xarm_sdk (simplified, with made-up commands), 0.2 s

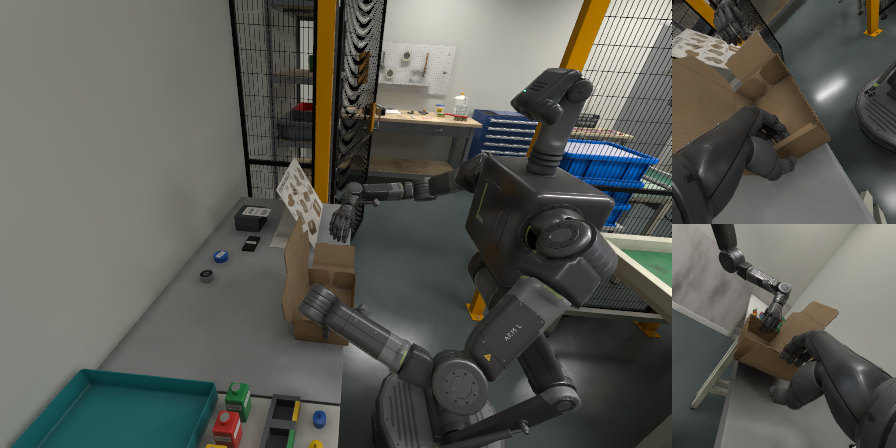R 451 -237 919, 12 55 -83, 17 81 56, 48, tips 15 15 124, 21 78 125, 4 78 125, -12 79 122, -28 81 109. L 478 132 851, 0 0 -100, 1 100 0, 26, tips 15 -26 124, 21 -67 125, 4 -68 125, -12 -67 121, -28 -70 109. Base. Camera 451 715 1523, 3 -87 -49, -100 -6 5
right.set_servo_cartesian([451.0, -237.2, 919.2, 145.8, 0.0, 167.8])
right.set_gripper_position(423)
right.move_thumb(15.2, 15.5, 124.1)
right.move_index(20.9, 78.4, 125.0)
right.move_middle(4.0, 78.0, 125.0)
right.move_ring(-12.3, 79.1, 121.6)
right.move_little(-27.7, 81.1, 109.1)
left.set_servo_cartesian([478.3, 131.6, 850.7, 179.9, 0.1, 179.6])
left.set_gripper_position(232)
left.move_thumb(14.7, -26.3, 124.1)
left.move_index(21.1, -67.2, 125.1)
left.move_middle(4.0, -67.8, 125.1)
left.move_ring(-12.1, -67.5, 121.5)
left.move_little(-27.6, -70.2, 109.3)
base.move(0.0, 0.0, 0.0)

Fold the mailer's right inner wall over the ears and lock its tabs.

right.set_servo_cartesian([450.9, -231.4, 888.1, 140.3, -0.2, 167.7])
right.set_gripper_position(427)
right.move_thumb(15.3, 15.2, 124.1)
right.move_index(20.9, 78.6, 125.0)
right.move_middle(4.1, 78.2, 125.0)
right.move_ring(-12.3, 78.9, 121.6)
right.move_little(-27.6, 81.2, 109.1)
left.set_servo_cartesian([478.5, 131.7, 850.5, 179.9, 0.1, 179.6])
left.set_gripper_position(235)
left.move_thumb(15.0, -25.9, 124.1)
left.move_index(21.2, -67.4, 125.1)
left.move_middle(4.0, -67.7, 125.4)
left.move_ring(-12.2, -67.4, 121.5)
left.move_little(-27.7, -70.0, 109.3)
base.move(0.1, -0.1, 0.0)
